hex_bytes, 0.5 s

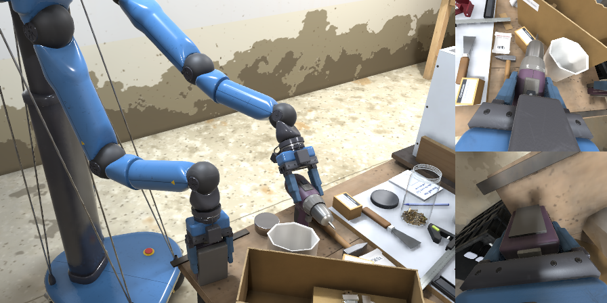R -37 803 792, 8 98 -20, 92 1 39, 80. L 213 716 946, 27 69 -67, -93 0 -38, 56. Camera 862, 0 52 85, 100 0 0

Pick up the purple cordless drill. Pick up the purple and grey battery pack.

78C89F6B073489D9663FD88E8057537F07FE80F832
